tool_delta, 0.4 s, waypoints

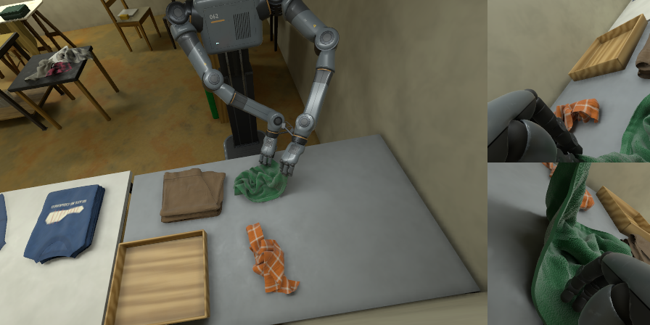R 40 980 671, -2 100 -3, -43 -3 -90, 38, tips 17 19 123, 26 74 124, 6 74 124, -15 74 121. L 93 835 508, -12 96 -24, 48 27 83, 0, tips 15 -37 124, 24 -51 125, 6 -51 125, -13 -47 121. Base. Camera 999, -9 82 56, 99 10 0

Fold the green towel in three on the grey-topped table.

R499499504500500500501t500500501i500499500m500501501r500500500 Lt508462481i498523489m500511494r500500500
